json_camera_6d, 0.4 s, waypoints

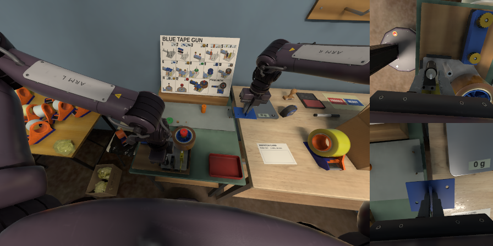R 307 -62 622, 0 60 80, 100 8 -6, 5. L -86 141 508, 0 61 80, 10 -79 60, 30. Base. Head 6 53. Camera 1438, 0 -60 -80
{"right": {"position": [0.307, -0.062, 0.622], "rotation": [0.098, -0.795, 0.598, 0.995, 0.077, -0.060], "gripper": 0.005}, "left": {"position": [-0.086, 0.141, 0.508], "rotation": [-0.995, -0.079, 0.060, 0.099, -0.792, 0.603], "gripper": 0.030}, "base": [0.000, 0.000, 0.000], "head": [0.099, 0.918]}

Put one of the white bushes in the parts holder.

{"right": {"position": [0.307, -0.062, 0.622], "rotation": [0.098, -0.796, 0.598, 0.995, 0.077, -0.060], "gripper": 0.000}, "left": {"position": [-0.086, 0.141, 0.508], "rotation": [-0.995, -0.079, 0.060, 0.100, -0.792, 0.603], "gripper": 0.013}, "base": [0.000, 0.000, 0.000], "head": [0.101, 0.918]}
